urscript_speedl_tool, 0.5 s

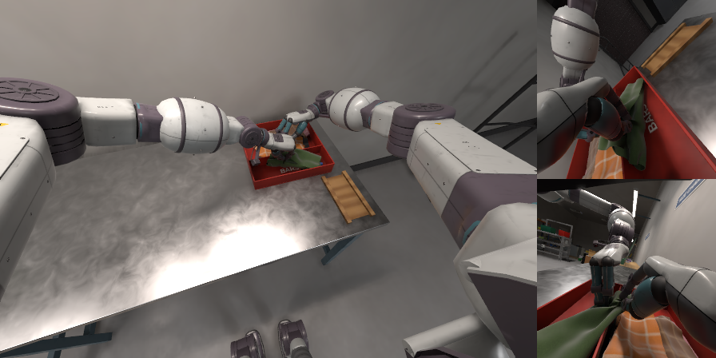R 73 587 614, -43 77 -47, -82 -55 -16, 0, tips 22 53 151, 33 68 154, 5 68 154. L 67 615 555, 11 96 27, -95 18 -24, 0, tips 22 -52 151, 25 -70 155, 9 -56 78. Base. Head -14 54. Camera 673, 0 81 58, 100 0 0

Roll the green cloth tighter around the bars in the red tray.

speedl(in_tool([0.000, 0.000, 0.000, 0.00, 0.00, 0.00]), a=5) # right
rq_move(255) # right
set_thumb([0.000, 0.000, 0.000]) # right
set_index([0.000, 0.000, 0.000]) # right
set_middle([0.000, 0.000, 0.000]) # right
speedl(in_tool([-0.003, 0.000, 0.006, -0.01, 0.01, 0.00]), a=5) # left
rq_move(255) # left
set_thumb([0.000, -0.001, 0.000]) # left
set_index([-0.001, 0.001, 0.000]) # left
set_middle([0.000, 0.000, 0.000]) # left
set_base([0.000, 0.000, 0.000])
set_head([0.00, 0.00])
